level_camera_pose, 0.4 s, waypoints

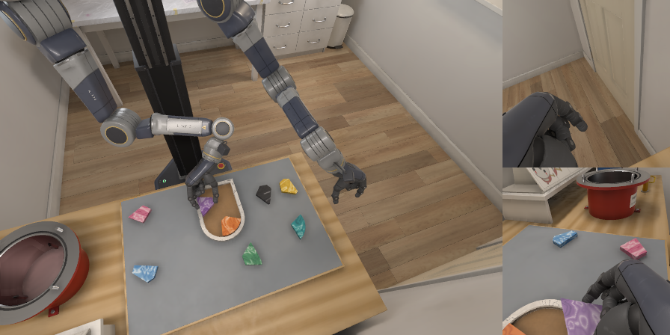R -117 699 307, 23 76 -61, -94 0 -35, 27, tips 15 17 124, 15 73 126, 6 44 65, -10 42 58, -22 41 52. L 320 658 314, 11 93 -36, -96 0 -28, 40, tips 15 -8 124, 15 -84 125, 6 -44 74, -10 -40 66, -21 -39 60. Base. Camera 763, 3 85 53, 100 -4 0
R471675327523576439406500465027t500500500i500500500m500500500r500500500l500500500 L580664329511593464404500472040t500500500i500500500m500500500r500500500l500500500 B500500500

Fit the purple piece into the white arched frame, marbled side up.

R470677330518576438404500472013t501507500i501493499 L580664329511593464404500472041t500499500r500499500
